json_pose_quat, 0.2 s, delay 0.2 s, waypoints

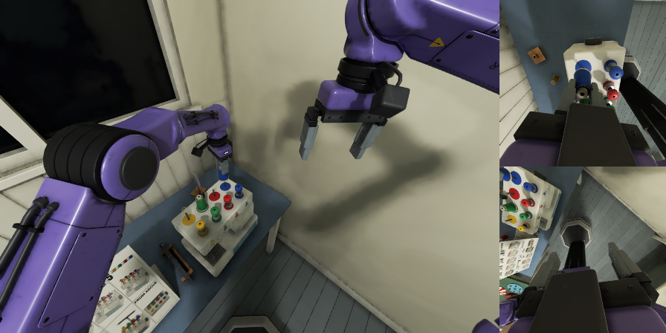R 388 -169 1320, 0 0 -100, 0 -100 0, 94. L 612 92 1067, 0 0 -100, -80 -60 0, 28. Base. Camera 133 -3 1521, 73 -2 -68, -3 -100 0
{"right": {"position": [0.388, -0.169, 1.320], "rotation": [0.001, -1.000, -0.001, 0.000], "gripper": 0.094}, "left": {"position": [0.612, 0.092, 1.067], "rotation": [0.000, 0.895, -0.447, -0.001], "gripper": 0.028}, "base": [0.000, 0.000, 0.000]}

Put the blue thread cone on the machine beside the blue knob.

{"left": {"position": [0.612, 0.090, 1.061], "rotation": [0.001, 0.895, -0.447, -0.001], "gripper": 0.018}, "base": [0.000, 0.000, -0.001]}
